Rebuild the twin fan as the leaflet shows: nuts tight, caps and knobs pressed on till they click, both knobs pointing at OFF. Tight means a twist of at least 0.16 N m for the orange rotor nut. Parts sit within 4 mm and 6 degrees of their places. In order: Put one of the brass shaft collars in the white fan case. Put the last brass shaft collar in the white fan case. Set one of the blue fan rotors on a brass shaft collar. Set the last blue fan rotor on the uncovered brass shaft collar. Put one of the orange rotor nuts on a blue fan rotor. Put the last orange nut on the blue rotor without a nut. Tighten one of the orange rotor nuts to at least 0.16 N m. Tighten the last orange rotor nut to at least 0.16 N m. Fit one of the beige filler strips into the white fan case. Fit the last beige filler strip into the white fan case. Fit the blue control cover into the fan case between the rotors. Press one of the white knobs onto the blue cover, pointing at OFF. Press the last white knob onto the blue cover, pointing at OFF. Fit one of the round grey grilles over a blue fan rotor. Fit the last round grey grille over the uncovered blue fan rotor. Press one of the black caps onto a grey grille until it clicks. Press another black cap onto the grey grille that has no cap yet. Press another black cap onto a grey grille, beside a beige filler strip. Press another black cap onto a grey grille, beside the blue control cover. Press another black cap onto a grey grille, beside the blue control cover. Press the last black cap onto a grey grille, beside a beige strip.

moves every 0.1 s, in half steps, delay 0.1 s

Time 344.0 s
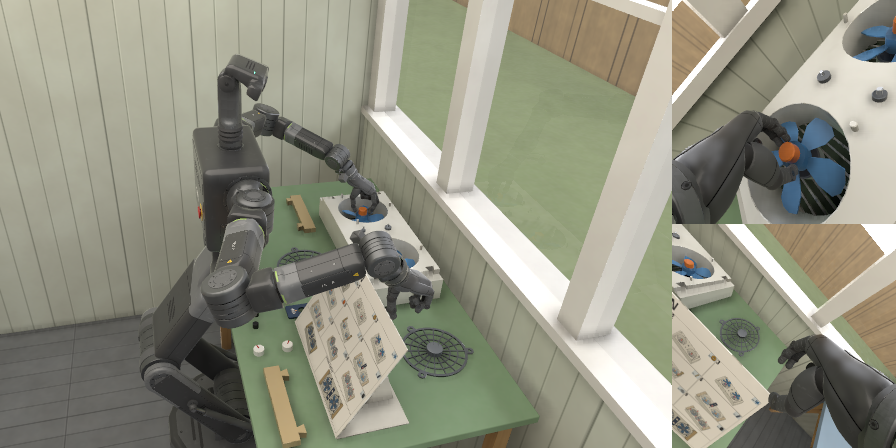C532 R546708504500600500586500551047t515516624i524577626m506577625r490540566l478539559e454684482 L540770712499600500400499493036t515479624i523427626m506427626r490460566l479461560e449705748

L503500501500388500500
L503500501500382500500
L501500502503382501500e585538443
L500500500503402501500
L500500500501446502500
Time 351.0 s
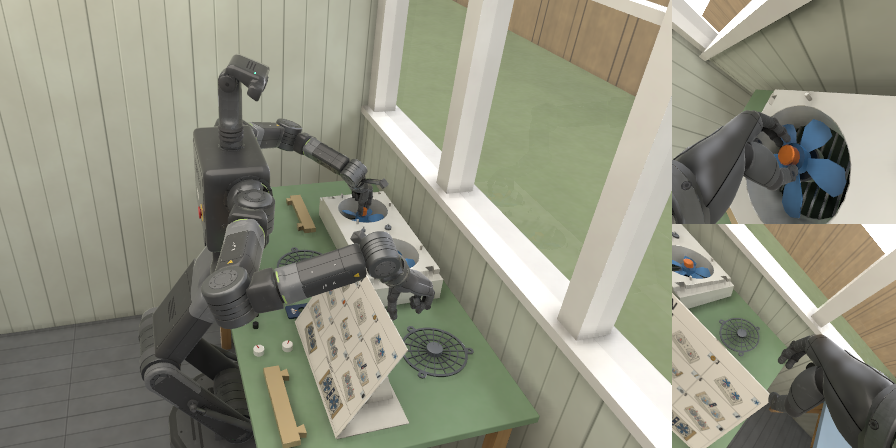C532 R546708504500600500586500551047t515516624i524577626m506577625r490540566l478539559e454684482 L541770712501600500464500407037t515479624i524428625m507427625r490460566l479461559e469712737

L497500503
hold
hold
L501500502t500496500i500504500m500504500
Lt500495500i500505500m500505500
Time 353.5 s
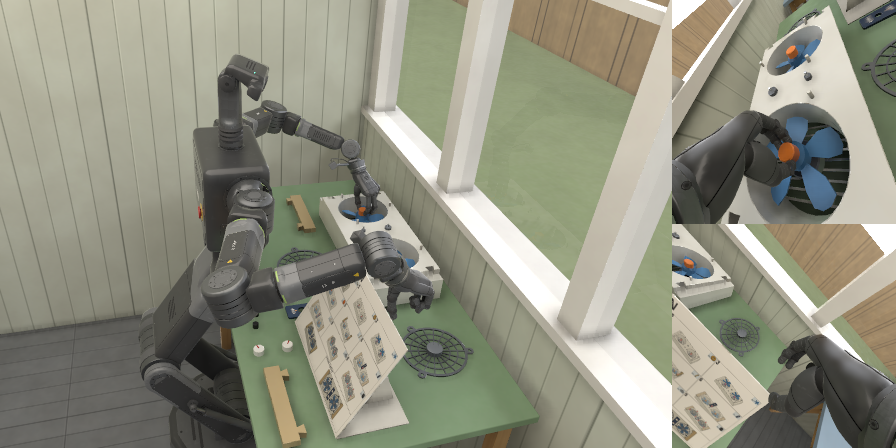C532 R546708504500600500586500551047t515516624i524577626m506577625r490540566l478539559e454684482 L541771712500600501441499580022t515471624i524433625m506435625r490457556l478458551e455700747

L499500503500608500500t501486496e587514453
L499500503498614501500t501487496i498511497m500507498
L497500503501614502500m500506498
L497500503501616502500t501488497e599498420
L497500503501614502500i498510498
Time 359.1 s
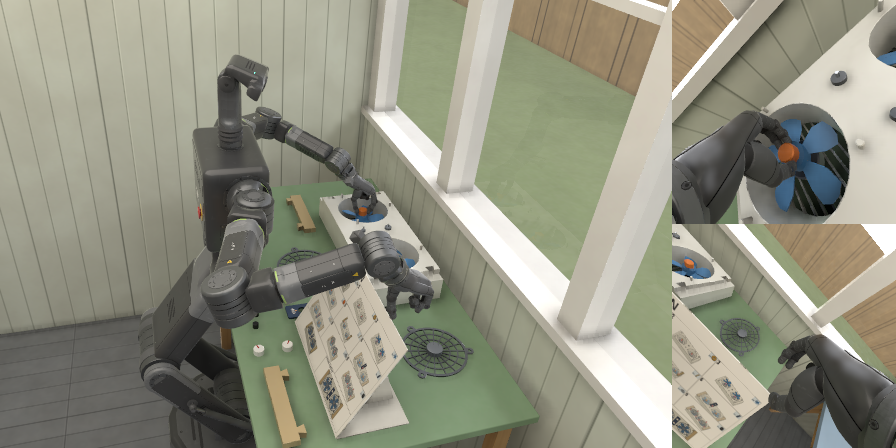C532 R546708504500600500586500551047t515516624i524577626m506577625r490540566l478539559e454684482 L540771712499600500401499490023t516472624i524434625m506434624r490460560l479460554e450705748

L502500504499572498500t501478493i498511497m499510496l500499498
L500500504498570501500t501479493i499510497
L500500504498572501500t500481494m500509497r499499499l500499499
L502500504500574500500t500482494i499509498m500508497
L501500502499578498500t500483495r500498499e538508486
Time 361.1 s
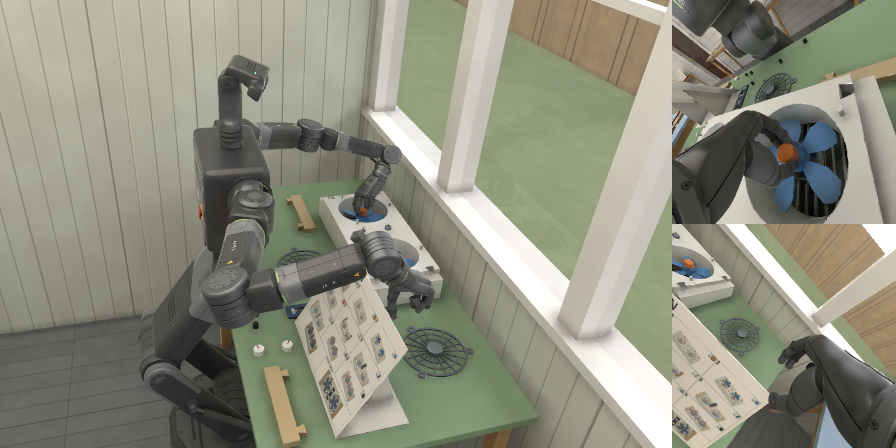C532 R546708504500600500586500551047t515516624i524577626m506577625r490540566l478539559e454684482 L541771712500600500570500571023t514472624i524434625m506434624r490457556l478458551e488705723

Lt500501500i500499500m500499500
Lt500501500i500499500m500499500
L498500501500474500500t500502500i500498500m500498500
L498500501500434500500t500503500i500497500m500497500e457500546
L497500503500404500500t500504500i500496500m500497500
L497498503499392498500i500498500
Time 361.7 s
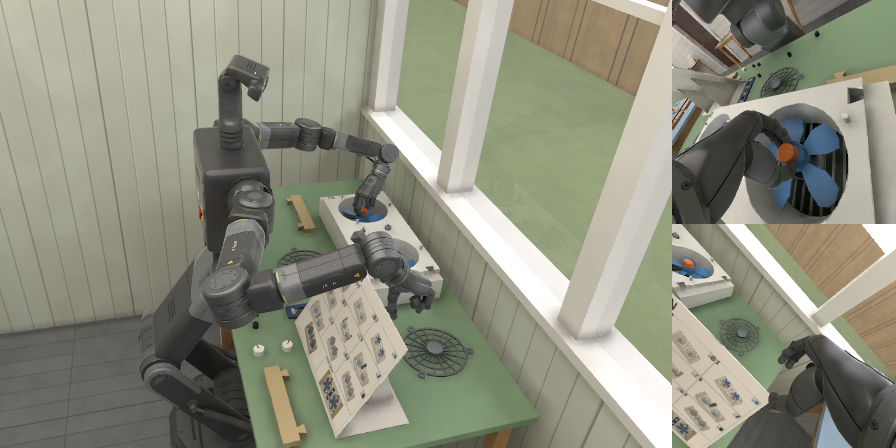C532 R546708504500600500586500551047t515516624i524577626m506577625r490540566l478539559e454684482 L541771712500600501556499583030t514476624i524431625m506430625r490457556l478458551e484706726

L498498501499390498500i500499500r500501502l500501502e402504571
L498498501497390499500t501501500i500499500r500501504l500501503
L500498500497390499500r500503505l501502506e404486555
L500498500499390498500m501499500r500501506
L499498498499400498500l500500503
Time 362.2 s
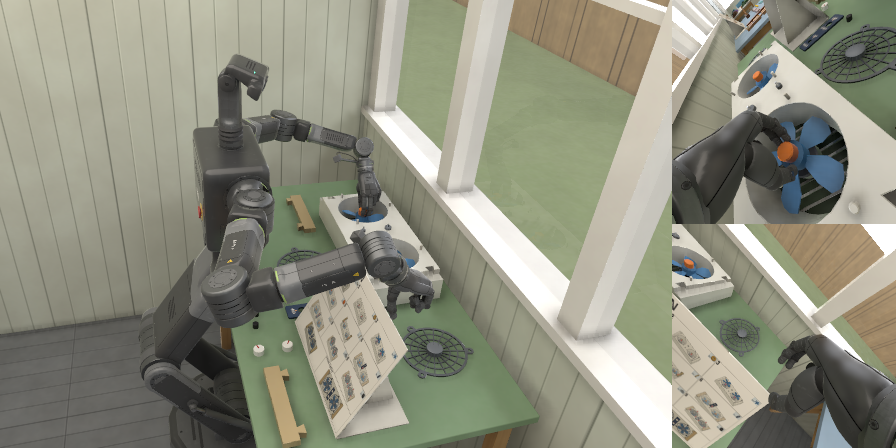C532 R546708504500600500586500551047t515516624i524577626m506577625r490540566l478539559e454684482 L541771712499600501467499594035t514478624i524428625m506428625r490459560l478460554e462705743

L499498498498414496500r500499503l500500502
L500500500499424498500r500500502l500500502e466474517
L500500500499430498500
L499500498497432499500r500501501e481500506
L499500498497432499500e483526501
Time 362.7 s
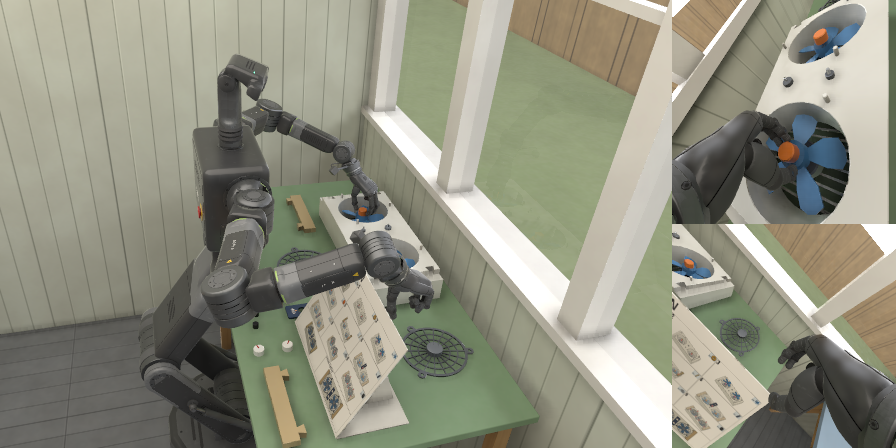C532 R546708504500600500586500551047t515516624i524577626m506577625r490540566l478539559e454684482 L541771712499600501412499547036t514479624i524427625m507427625r490459565l478460559e450700749

L500500500500426500500e486552493
L502498504500414500500e496566484
L502498504500402500500
L503500503500394500500
L503498501502390499500
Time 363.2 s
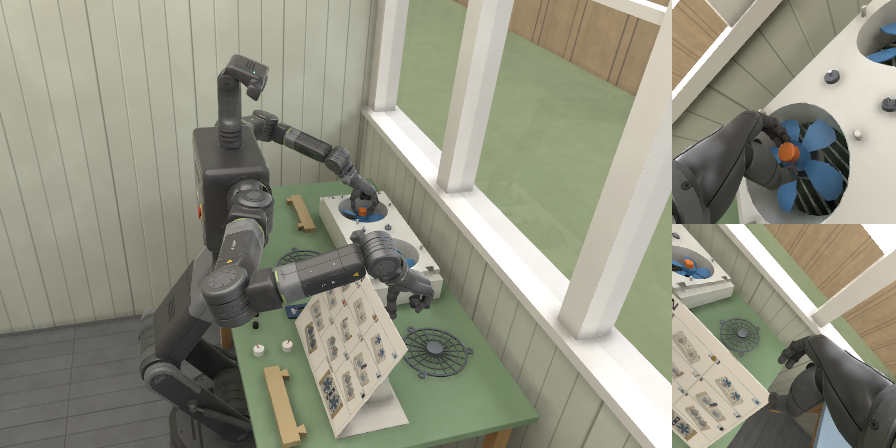C532 R546708504500600500586500551047t515516624i524577626m506577625r490540566l478539559e454684482 L540771712499600499402499481036t514479624i524427625m507427625r490460566l478460559e448711746

L503500501503390501500
L501500502503402501500e573526456
L500502500501440502500
hold
hold
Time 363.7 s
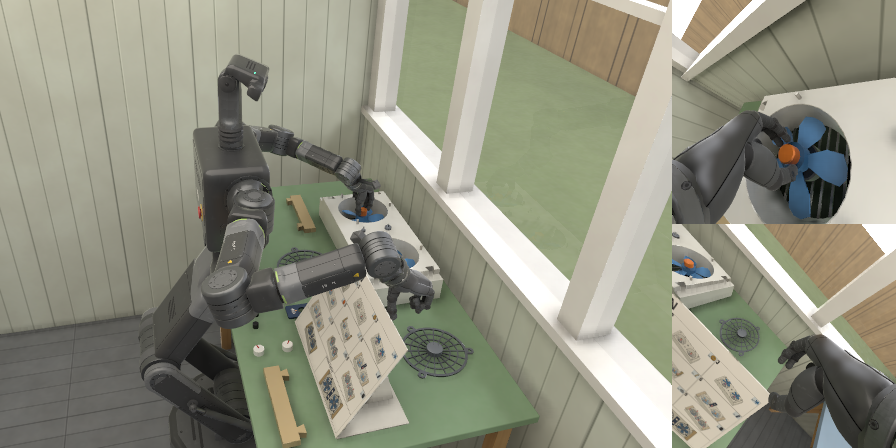C532 R546708504500600500586500551047t515516624i524577626m506577625r490540566l478539559e454684482 L541771712501600500446500416036t514479624i524427625m507427625r490460566l478460559e463719738

hold
L499500503i500501500m500501500
Lt501496500i500505500m500504500
Lm500504500
Lt500496500i500505500m500504500
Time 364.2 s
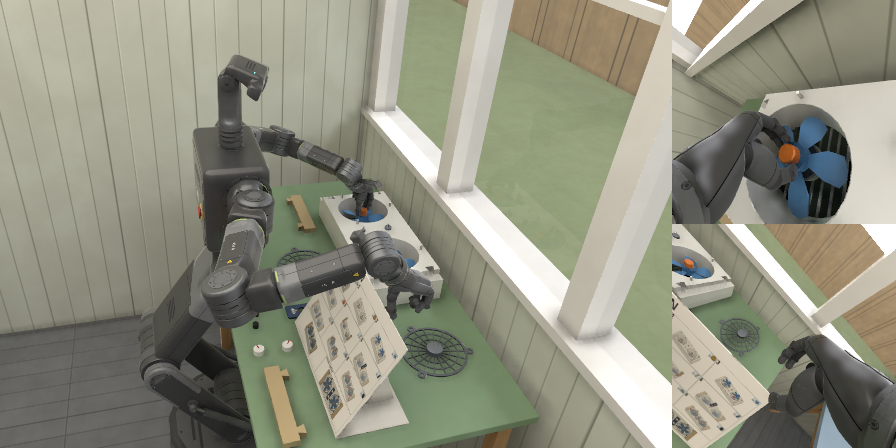C532 R546708504500600500586500551047t515516624i524577626m506577625r490540566l478539559e454684482 L541771712500600500448500415034t515478624i524429625m507429625r490460566l478460559e463719737

Lt500497500i500504500m500504500
L499500503500506500500t500501500i500501500m499500500
L501500502500538500500t501489497i499506498m499504498r500500499l501500499
L501500502500572500500t502478494i499511497m499509497r500500497l500500497
L499498503500592500500t503472491i498513496m500512496l501500497e440462543
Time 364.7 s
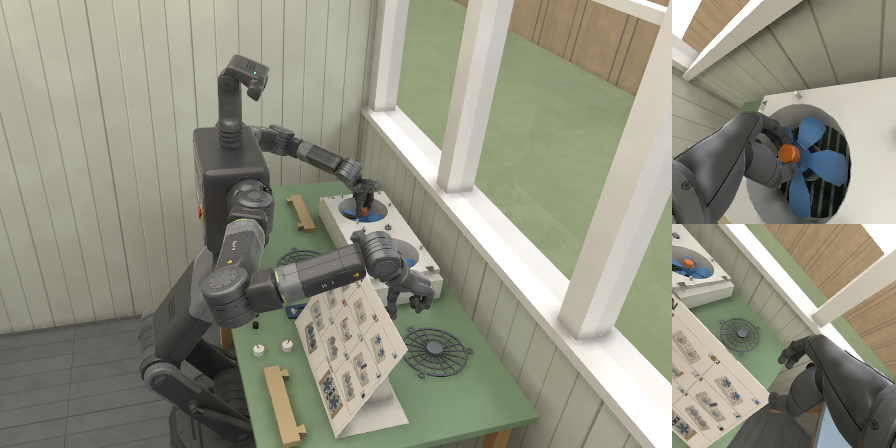C532 R546708504500600500586500551047t515516624i524577626m506577625r490540566l478539559e454684482 L541771712500600500440500420026t515475624i524434625m506433625r490460565l479460559e461718739

L498498505500598500500t502471489i498514495m500512495r500500497
L500498504500598500500t501473490i498513496m500511495r500500497l501499498
L500500504498598501500t500476491i498512496m500510496l500500498
L499500503497592499500t499478492i498511496m500509496r500500497l500500498e475458519
L500500504497582499500t498481494i499510497m500508497l500500498
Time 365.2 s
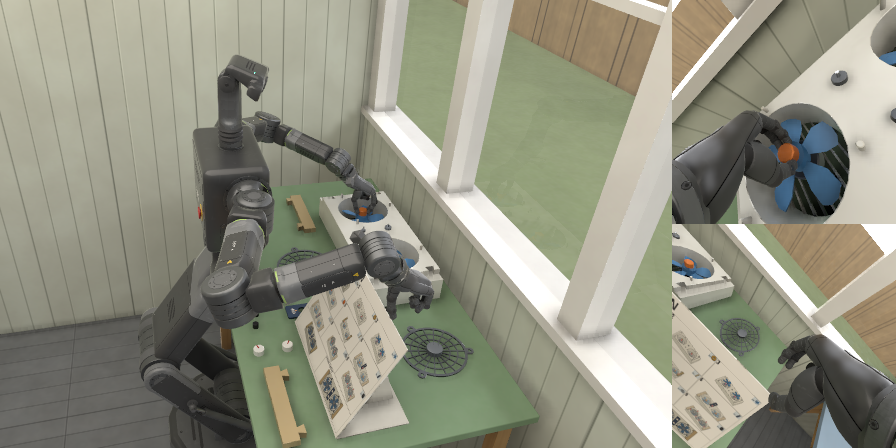C532 R546708504500600500586500551047t515516624i524577626m506577625r490540566l478539559e454684482 L541771712499600501401499488022t517472624i524435625m506434624r491460561l479460555e449710747

L500498504499576498500t498484495i499509497m500507497r500499497l500499498
L500498504500574500500t498485496l500499498
L500498504500572500500t498486496i499509498r499499498
L502498504498554501500t498485495r499499499l500499499
L502498504497526499500t499483494i498510497m500509497
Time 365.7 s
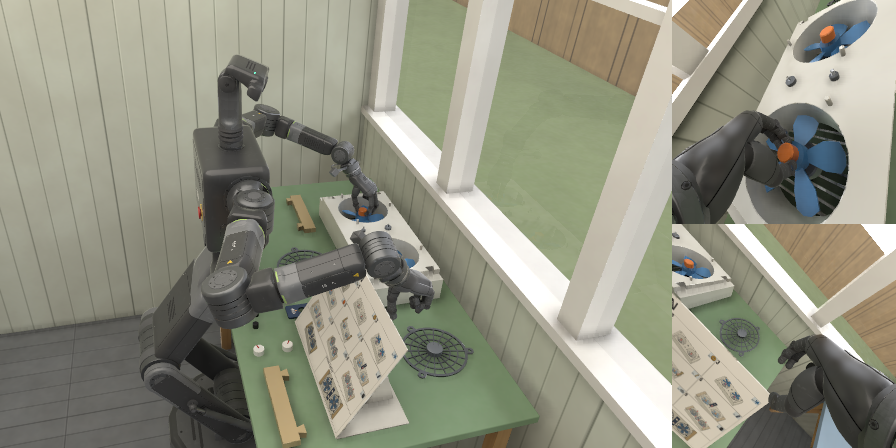C532 R546708504500600500586500551047t515516624i524577626m506577625r490540566l478539559e454684482 L541771712500600501415499552023t516472624i524434625m506433624r490459557l479459552e449705748

hold
Lt499482494i498510497r500498499
Lt499480494i499511497m500510497
Lt500475491i498514496m499513495
L501498502t500473489i498515495m499514494
Lt500470489i497517495m499516494
L503498501
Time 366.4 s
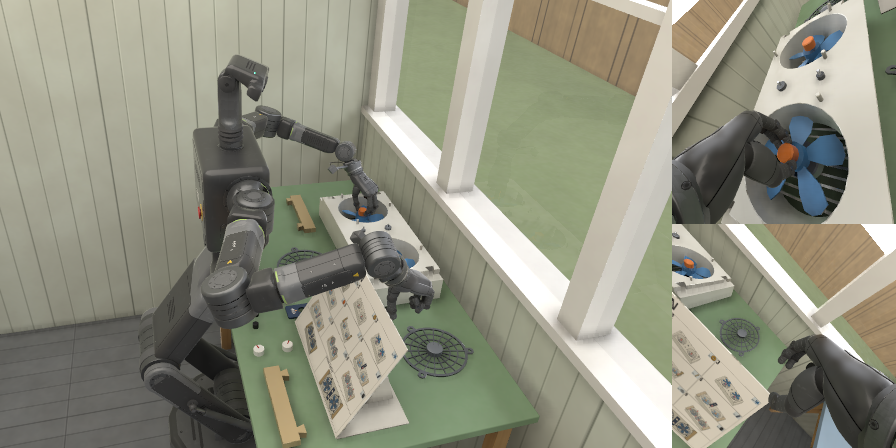C532 R546708504500600500586500551047t515516624i524577626m506577625r490540566l478539559e454684482 L541771712500600500421500561022t516471623i524435625m506434624r490457556l478458551e450705747

L503498501500510500500t501470488
L502498504500542500500
L502498504500570500500t500471489m500514494e539526479
L501498502500580500500
L501498502500574500500
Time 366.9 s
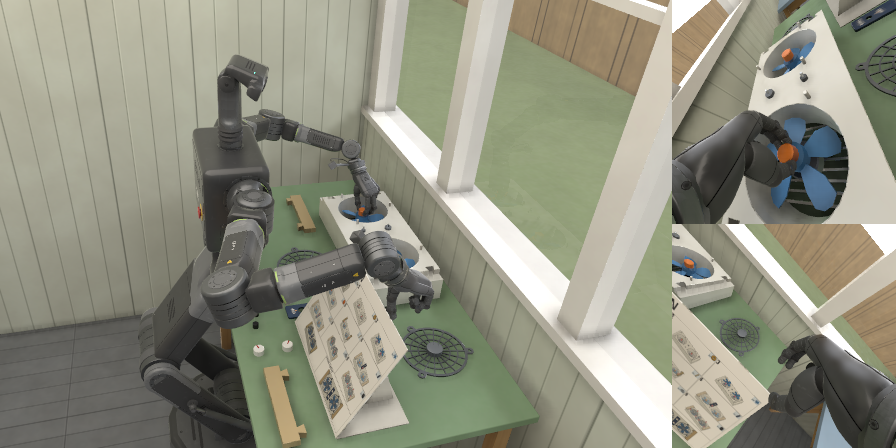C532 R546708504500600500586500551047t515516624i524577626m506577625r490540566l478539559e454684482 L541771712500600501438500578022t516472624i523435625m505434625r490457556l478458551e454708746

L501498502500564500500t500473490i498515495
L501498502500560500500
L500498500501560502500m500513495
L500498500501560502500t497474490
L498498501500558500500i498514495m501512495
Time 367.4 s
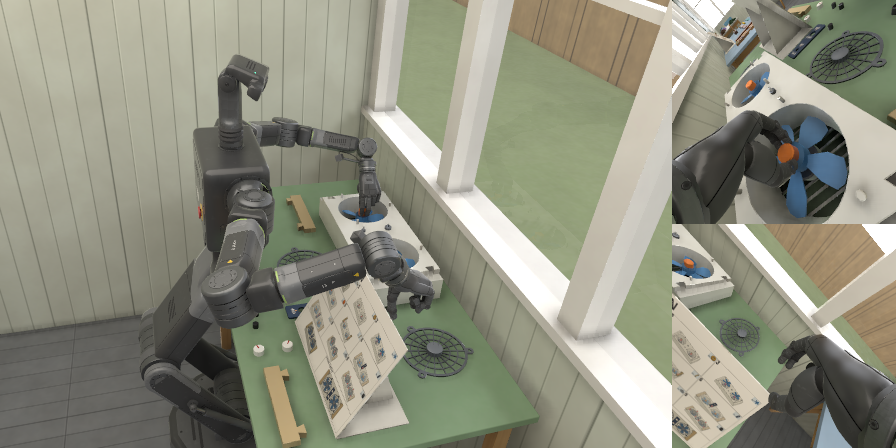C532 R546708504500600500586500551047t515516624i524577626m506577625r490540566l478539559e454684482 L541771712500600500494500600021t518472624i523435625m505436624r490457556l478458551e466711739

L498498501500558500500t495474490m501511495
L498498501500546500500
Lt493473490i499515495
hold
Lt490472489
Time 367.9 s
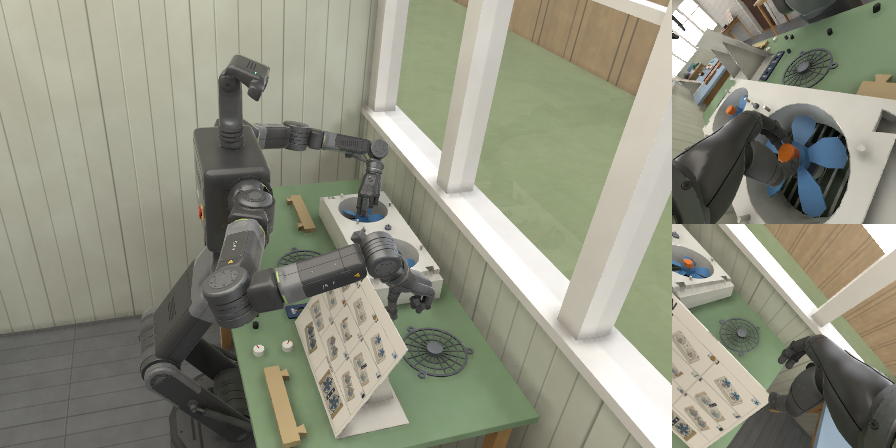C532 R546708504500600500586500551047t515516624i524577626m506577625r490540566l478539559e454684482 L541771711501600500528500596021t521472624i523435625m506436624r490457556l478458551e476711732

hold
L496498502501506502500t489473489
L496498502500518500500e516492491
L496498502500528500500
L498498501500522500500t488473489
hold
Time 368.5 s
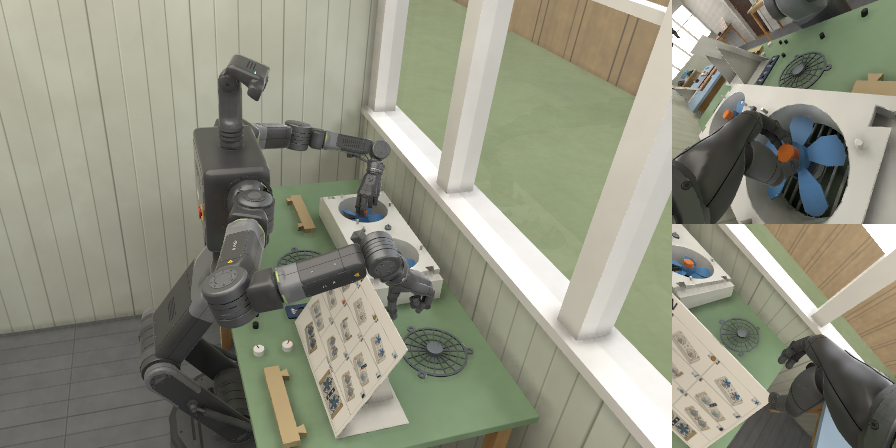C532 R546708504500600500586500551047t515516624i524577626m506577625r490540566l478539559e454684482 L541771712501600500536500593021t521472624i524435625m505436624r490457556l478458551e478710731

Lt486472488
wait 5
L498498501
hold
hold
Lt489480493i499510497m500508497
Lt496494498i500503499m500503499
Lt500501500i500499500m500499500
Lt500501500i500499500m501498500
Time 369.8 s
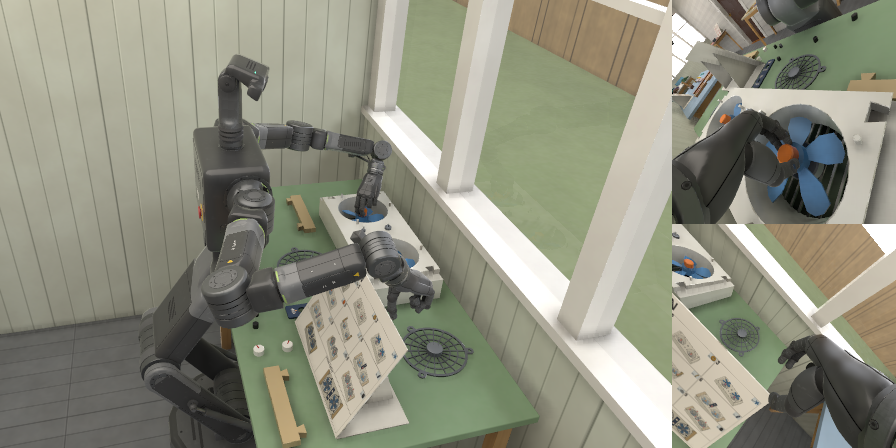C532 R546708504500600500586500551047t515516624i524577626m506577625r490540566l478539559e454684482 L540771712500600500539500592022t521472624i524435625m505436624r490457556l478458551e479710730

Lt499501500i500498500m500498500
Lt499502500i500498500m500497500
Lt497506500i500494500m500493500r500501502l500501501
Lt494509500i500493500m501492500r500502504l500502503
Lt494507500i500494500r500501503l501503504
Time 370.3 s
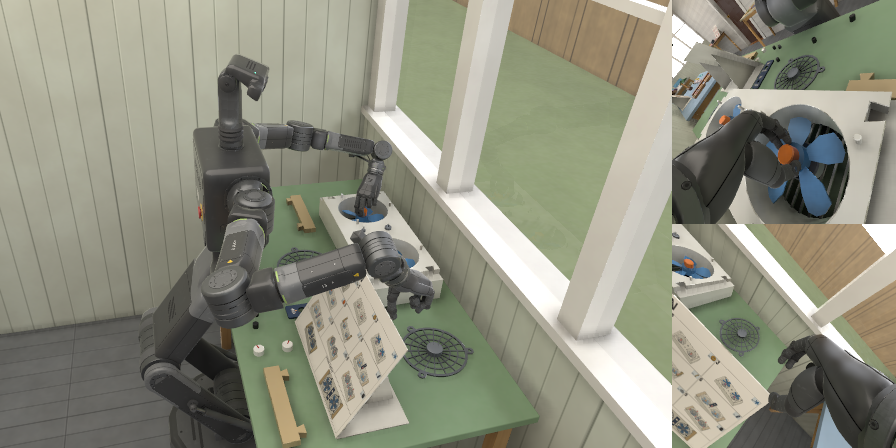C532 R546708504500600500586500551047t515516624i524577626m506577625r490540566l478539559e454684482 L541771711500600500540500592031t521476624i524431625m505431625r490457556l478458551e480709730

Lt496503500m501498501r500501506l501501505
L499494503t498500500m500499501
L499486503r500501504l500500503
L500470500500498500500r500500502
L500450494500494500500r500500502l500500502
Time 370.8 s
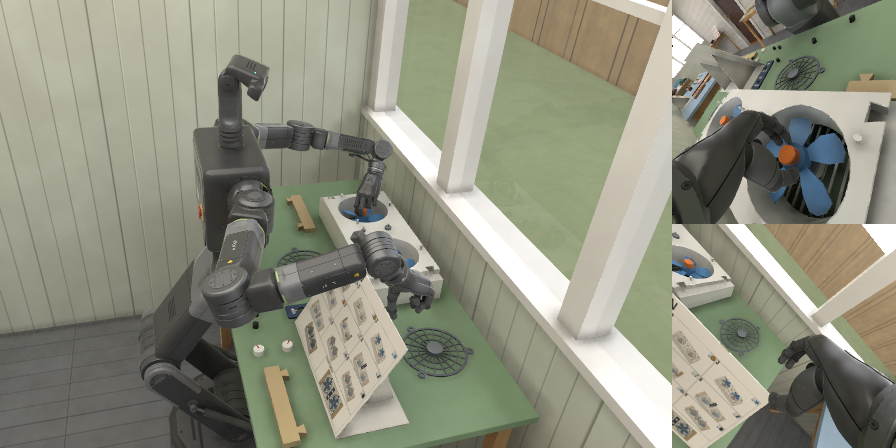C532 R546708504500600500586500551047t515516624i524577626m506577625r490540566l478539559e454684482 L541770711500600500540500592042t515482624i524425625m506425625r490460564l479461558e479709730

L503432486500486500500
L504422474500476500500e484466524
L506418458500466500500e480466526
L507418445500456500500
L510422435498446501500
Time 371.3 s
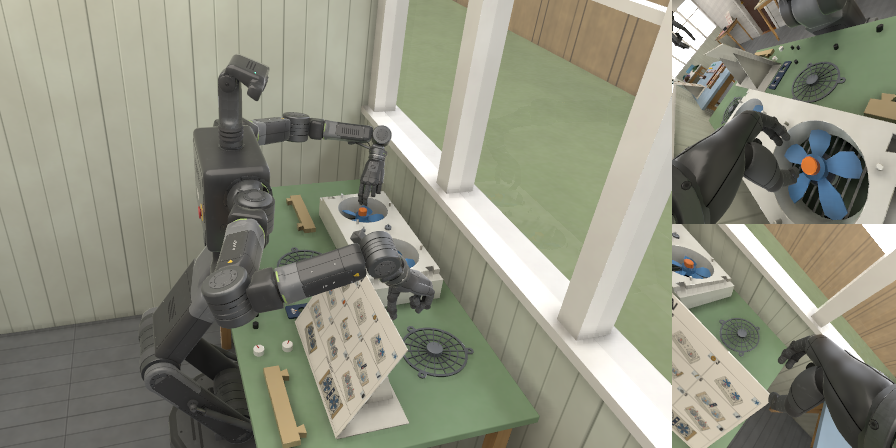C532 R546708504500600500586500551047t515516624i524577626m506577625r490540566l478539559e454684482 L541756707500600501529499596042t515482624i524425625m506425626r490460566l478461560e476703735

L512426430497442499500
L513426427497440499500
L513426427500438500500
L513426427500438500500
L513428427497440499500
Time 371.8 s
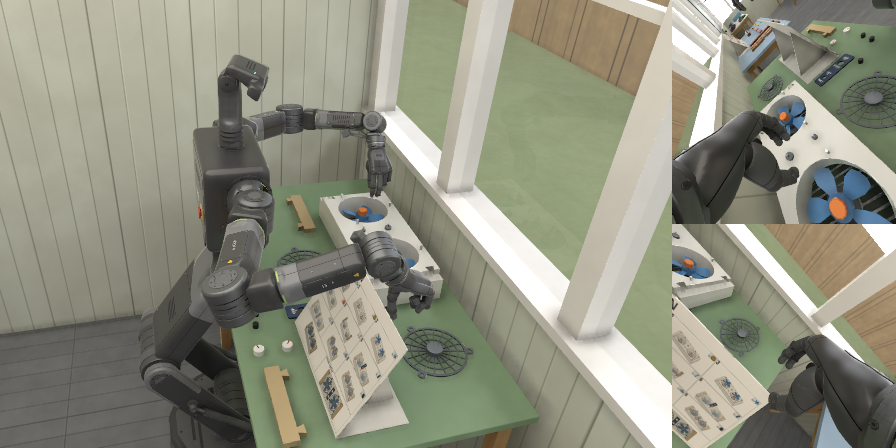C532 R546708504500600500586500551047t515516624i524577626m506577625r490540566l478539559e454684482 L544737690500600501483499598042t515482624i524425625m506425626r490460566l479461560e472697739

L512432430497442499500e508454499
L510436437498448501500e516456491
L509446449500456500500e519460488
L507458460498466501500e515468489
L503476477498476501500e508482494
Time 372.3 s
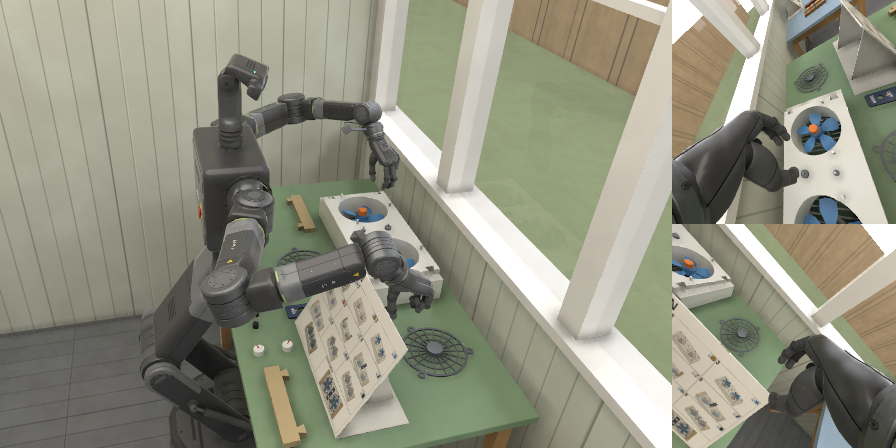C532 R546708504500600500586500551047t515516624i524577626m506577625r490540566l478539559e454683482 L548719671500600501436499577042t515482624i524425625m506425626r490460566l479461560e474687738

Le507492495
L500496500
hold
hold
hold
hold
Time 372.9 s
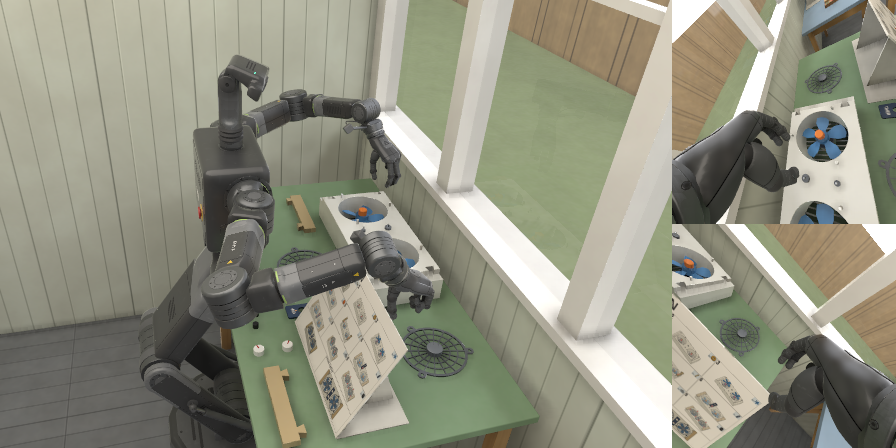C532 R546708504500600500586500551047t515516624i524577626m506577625r490540566l478539559e454684482 L548716668500600500429500570042t515482624i524425625m506425626r490460566l479461560e476685737

hold
B500500499
B500500497
B500500495
B500500494
B500500492
B500500491
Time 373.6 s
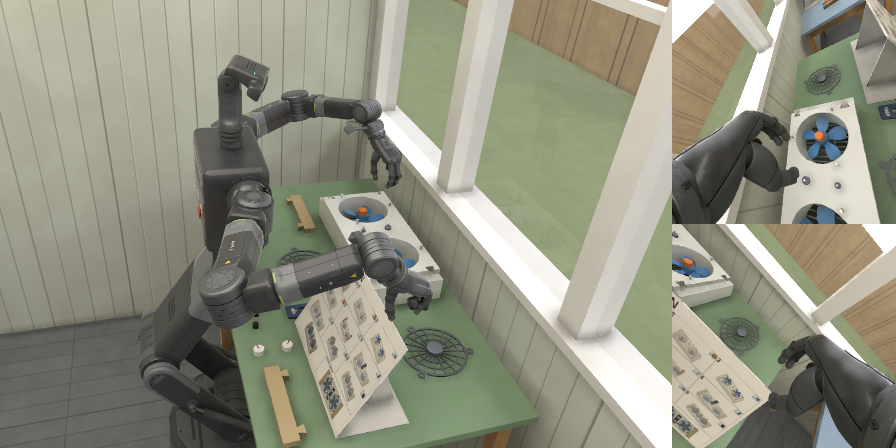C532 R545708503500600500587500550047t515516624i524577626m506577625r490540566l478539559e452684482 L549716667500600500429500571042t515482624i524425625m506425626r490460566l479461560e477685736

B500500489
B500500488
B499500487
B499500486
L498498501 B500500485
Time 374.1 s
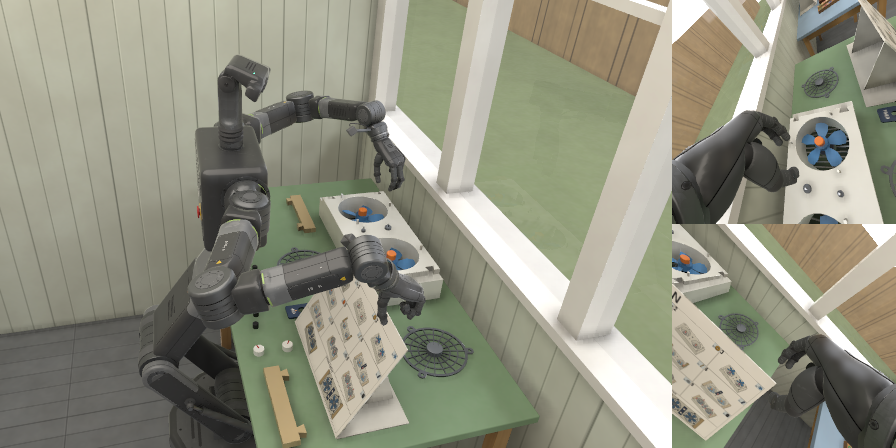C532 R540708499500600500589500546047t515516624i524577626m506577625r490540566l478539559e447684481 L551716662500600500432500574042t515482624i524425625m506425626r490460566l479461560e482685735

B500500483
B500500483
B500500482
B500500482
B500500482
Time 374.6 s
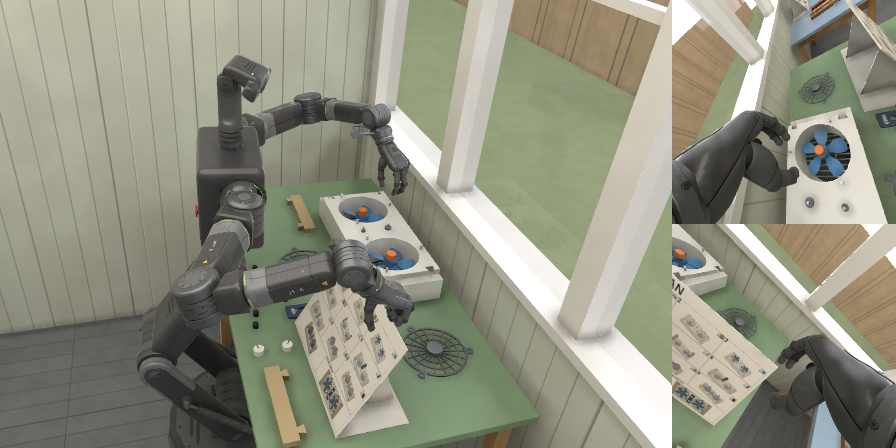C532 R532708493500600500591500541047t515516624i524577626m506577625r490540566l478539559e438684481 L553716655500600500437500578042t515482624i524425625m506425626r490460566l479461560e489685732

B500500482
B499500482
B499500482
B500500482
B500500482
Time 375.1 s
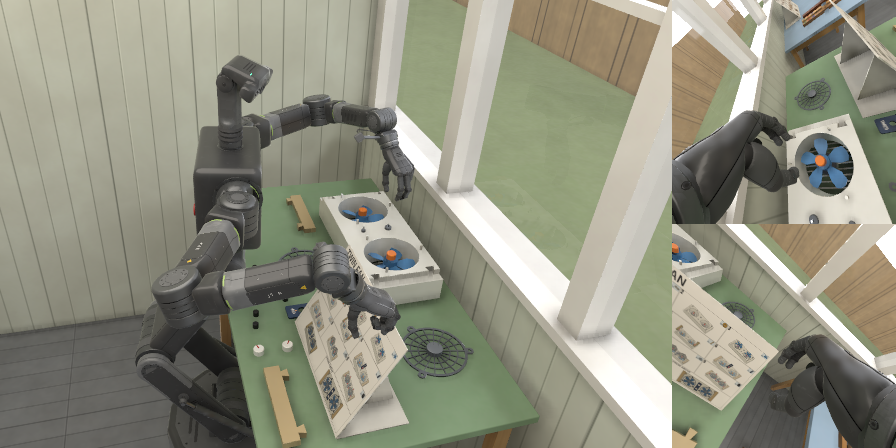C532 R524708487500600500594500535047t515516624i524577626m506577625r490540566l478539559e429684481 L555716648500600500442500582042t515482624i524425625m506425626r490460566l479461560e496685728

B500500483
B500500484
B500500485
B500500486
B500500487
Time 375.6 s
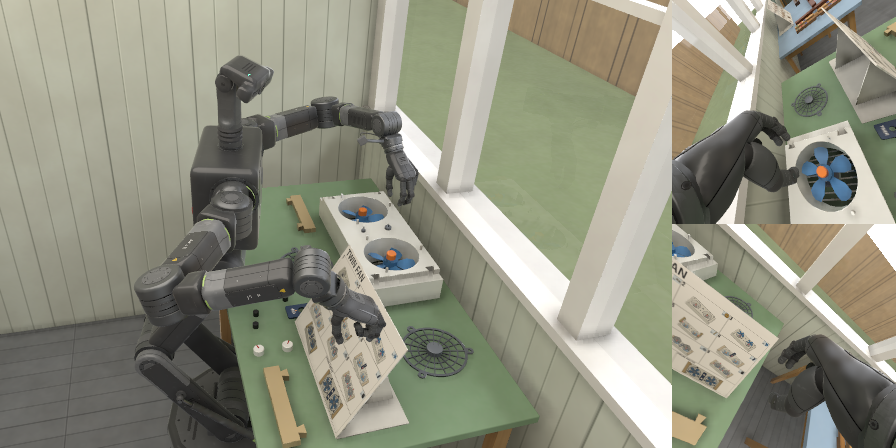C532 R517708482500600500596500529047t515516624i524577626m506577625r490540566l478539559e421684482 L557716641500600500447500585042t515482624i524425625m506425626r490460566l479461560e503685725

B500499488
B499499490
B499500491
B500500493
B500500494
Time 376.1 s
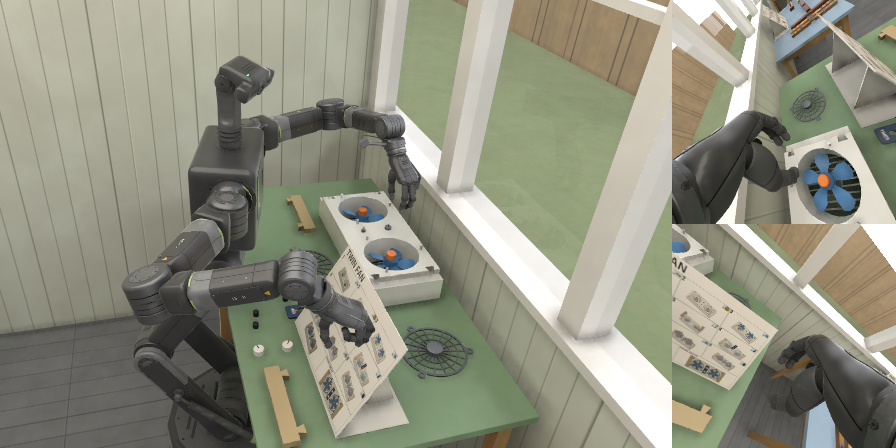C532 R510708478500600500597500525047t515516624i524577626m506577625r490540566l478539559e415684483 L558716635500600500451500587042t515482624i524425625m506425626r490460566l479461560e507685722

B500500495
hold
hold
hold
hold
hold
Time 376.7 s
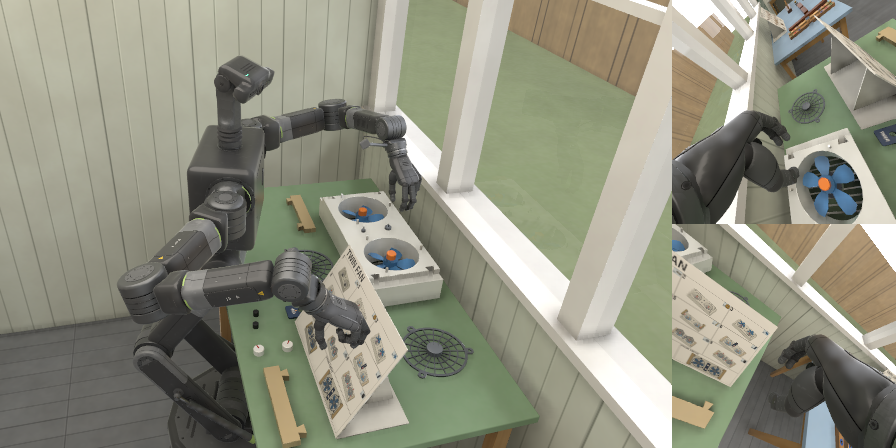C532 R508708478500600500597500523047t515516624i524577626m506577625r490540566l478539559e413684483 L558716634500600500452500588042t515482624i524425625m506425626r490460566l479461560e509685721

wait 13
L501492502t500498500i500501500m500501500
L499486503500496500500t500494500i500503500m500504499r500500499l500500499
L500486504500490500500t500499500i500501500m500501500r500500501l501500500
L501494508500480500500r500500501
L503512512500470500500
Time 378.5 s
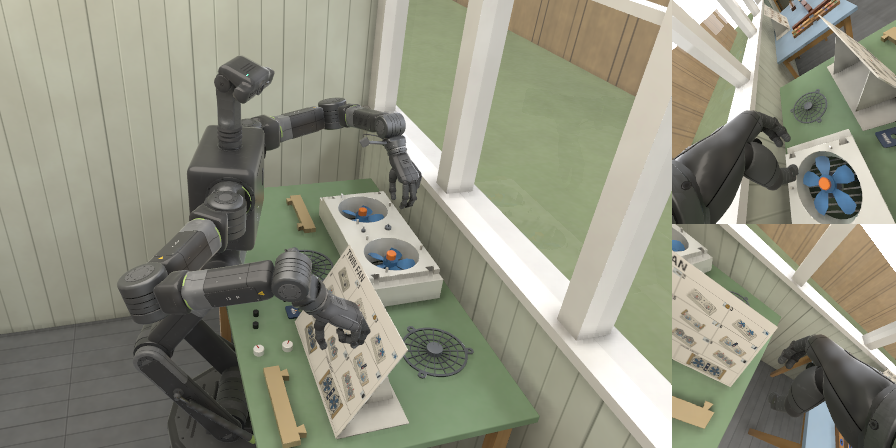C532 R508708478500600500597500523047t515516624i524577626m506577625r490540566l478539559e413684483 L558714634500600500448500585037t515479624i524427625m506427625r490460566l479461559e509684721

L502528514500460500500
L502552516500450500500
L503566518499442498500
L503576518500440500500
L503576518500440500500
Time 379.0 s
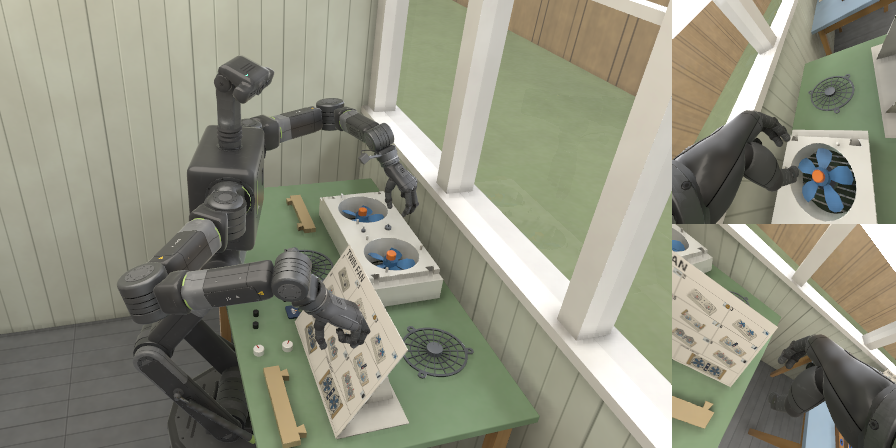C532 R508708478500600500597500523047t515516624i524577626m506577625r490540566l478539559e413684483 L559725638500600500419500558040t515481624i524426625m506426625r490460566l479461560e507685723

L503576518500440500500e507528491
L503576518499438498500e511530485
L503576518499438498500e516530476
L503580518500440500500
L502578516500444500500
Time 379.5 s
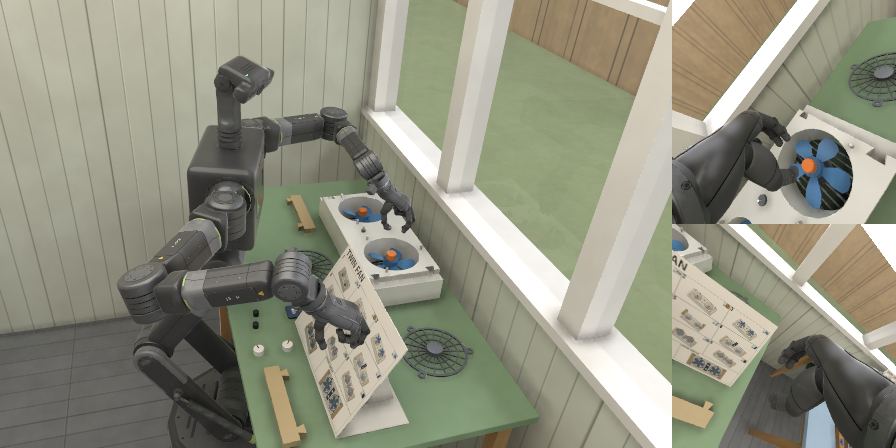C532 R508708478500600500597500523047t515516624i524577626m506577625r490540566l478539559e413684483 L559744642500600500400500510040t515481624i524426625m506426625r490460566l479461560e508693721

L502582514500450500500
L501582513500462500500
L502578510500472500500
L501564508500484500500e502530484
L500550504
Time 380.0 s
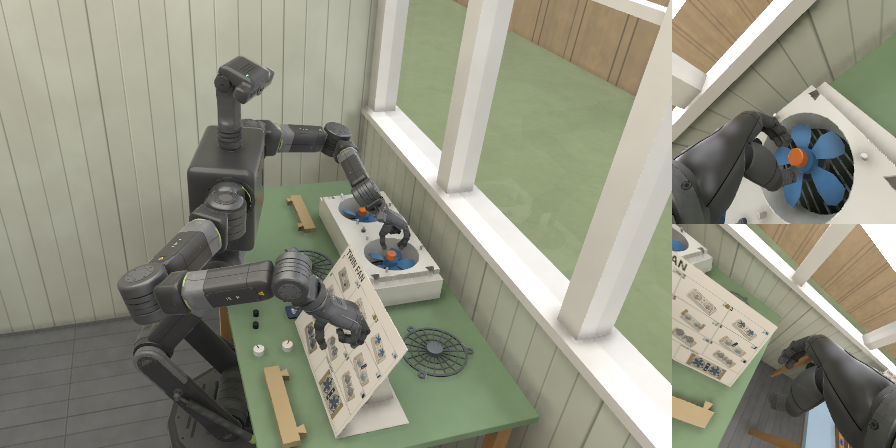C532 R508708478500600500597500523047t515516624i524577626m506577625r490540566l478539559e414684483 L560764644500600500403500475040t515481624i524426625m506426625r490460566l479461560e511704714

L501530502
L501518502
hold
hold
hold
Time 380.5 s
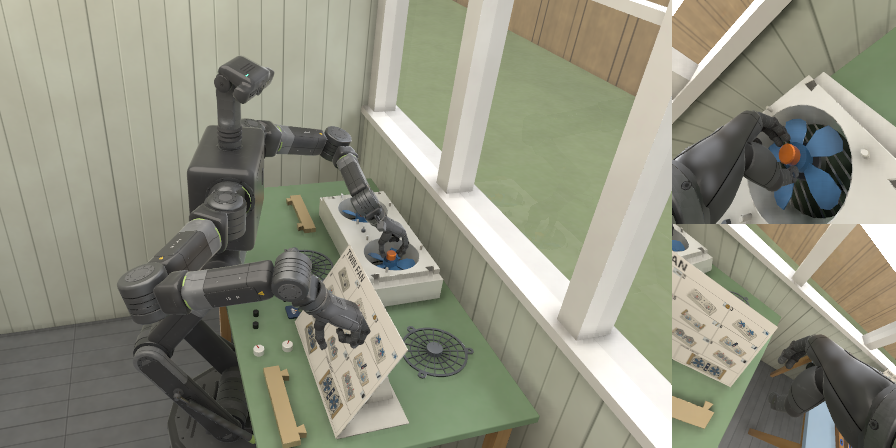C532 R508708478500600500597500523047t515516624i524577626m506577625r490540566l478539559e414684483 L560770645500600500403500474040t515481624i524426625m506426625r490460566l479461560e511708713

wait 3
L500498500t500495500i500505500m500505500
Lt500490500
Li500505500m500505500
Lt500497500i500505500m500505500
Lt500500499i500501500m500501500
L501498502502506499500t501491498i499504499m500503498r500500498l500500499
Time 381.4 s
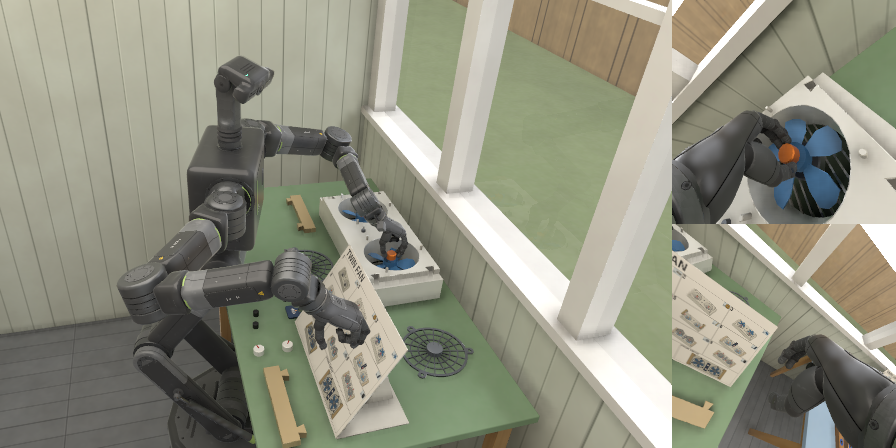C532 R508708478500600500597500523047t515516624i524577626m506577625r490540566l478539559e413684483 L560770644500600500403500474027t515474624i524432625m506432626r490460566l479461560e511708713

L501500502500542500500t502480494i499508497m500508496r500500497l500500497
L501500502500584500500t503471490i498513496m500513495r500500497e471472555
L500498504500606500500i498513496r500500497l500500497
L499498503500610500500t503472490i498514496r500500497e471454551
L501498502498594501500t502473491r500500497l501499498e486448530
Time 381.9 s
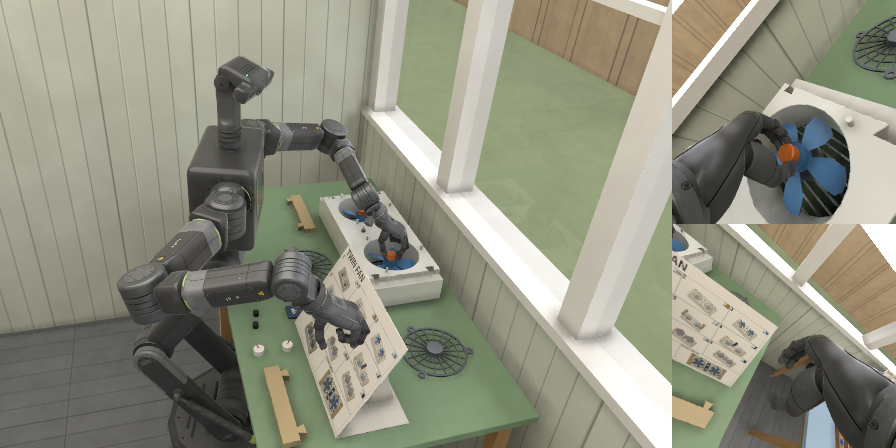C532 R508708478500600500597500523047t515516624i524577626m506577625r490540566l478539559e414684483 L560770644500600501402500519023t516472624i523433625m506435624r490460563l479461556e506704721

L501498502498578501500t501476492i498513496m500511496r500500497l501499498
L501498502498568501500t501478493i499512497m500510497l500499498
L501498502498566501500t501481494i499510497m500508497r500499497l500500498
L501498502500564500500t501483495i499509498l500500498
L501498502500562500500t501485496i498508498m500507498l500499498
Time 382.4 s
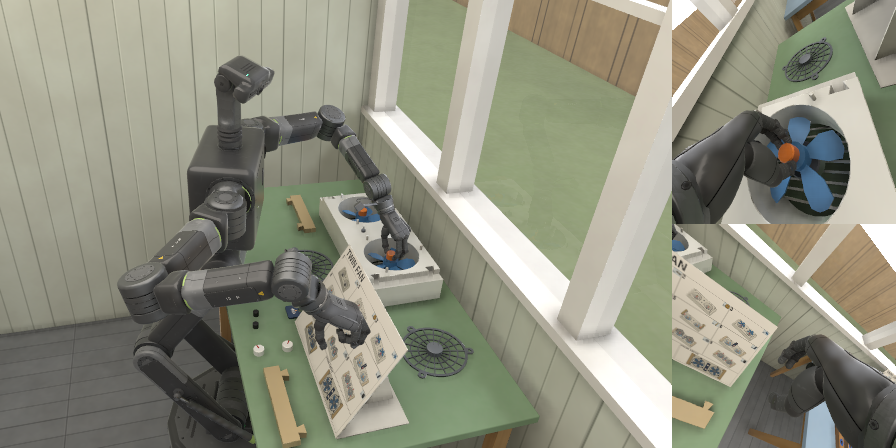C532 R508708478500600500597500523047t515516624i524577626m506577625r490540566l478539559e413684483 L560770644500600500436500577023t515472624i524433625m506434625r490459559l479459553e505693725

L501498502500560500500t500485496m500506498r499499499e500540494
L499500503500568500500t500486496r499499499
L499500503500580500500i499508498
L499500503500590500500
L499500503498602501500t500485496i499509498r500499499e543524428
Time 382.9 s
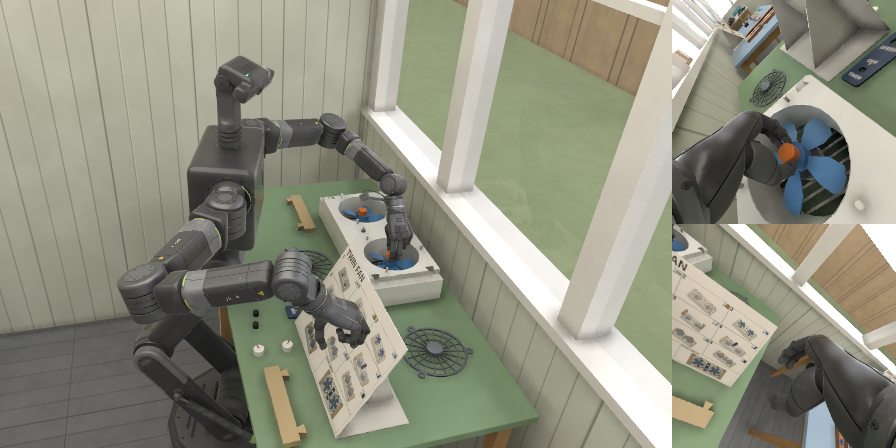C532 R508708478500600500597500523047t515516624i524577626m506577625r490540566l478539559e413684483 L560770644500600501488499599023t516472624i524433625m506434625r490458557l478458551e507701721

L499500503500610500500t500484495m500507497
L501498502500616500500
L499498503502616499500e549498384
L499498503502614499500
L499498503502606499500
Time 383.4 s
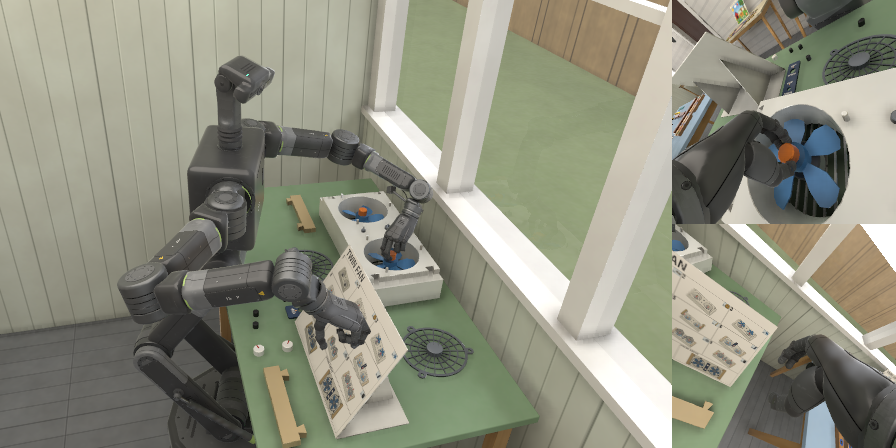C532 R508708478500600500597500523047t515516624i524577626m506577625r490540566l478539559e413684483 L560770644500600499572501569023t515472624i524433625m506434625r490457556l478458551e518705699

L499498503503566501500
L499498503502528499500t501483495i499509497
hold
hold
Lt501482494m499508497
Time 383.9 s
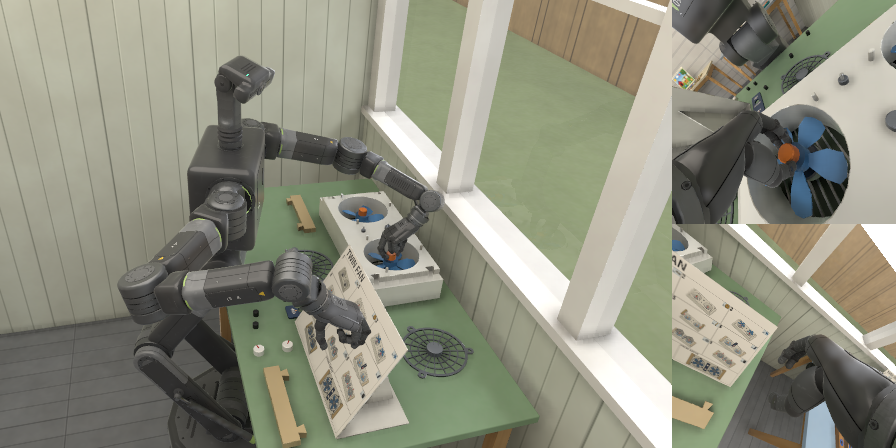C532 R508708478500600500597500523047t515516624i524577626m506577625r490540566l478539559e413684483 L560770644500600499596500526023t515472624i524433625m506434624r490457556l478458551e522704685

Lt502481494i498510497
Lt501486496i499507498m500506498
L499498503500498500500t500496499i500502499m501502499
Lt500501500i500499500m501499500
Lt500501500i500499500m500499500
L499498503500492500500t500502500i500498500m500498500
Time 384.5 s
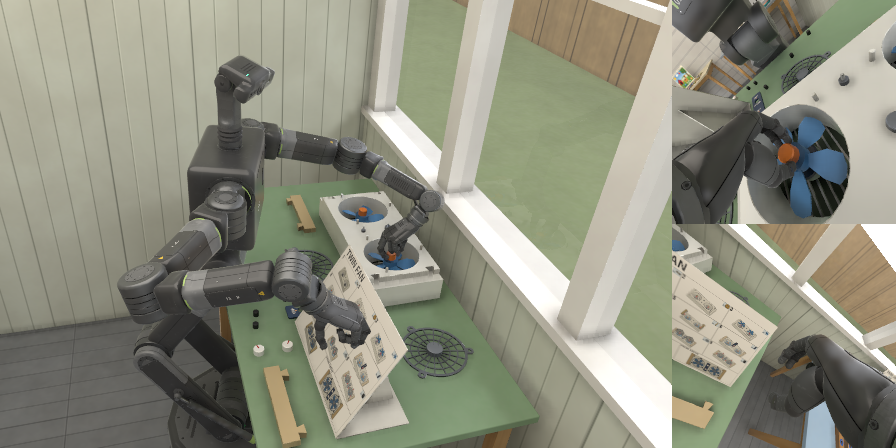C532 R508708478500600500597500523047t515516624i524577626m506577625r490540566l478539559e413684483 L560770644500600500596500527025t514473624i524432625m506433625r490457556l478458551e522704685

L500498504500454500500t500502500i500498500m500498500e493498544
L500500504500414500500t500504500i500496500m500496500
L500498504500390500500i500498500r500500501l500500501e467502612
L499498503497384499500i500498500r500500503l500500503
L498498501497384499500m500499500r500501503l500501503e449494612
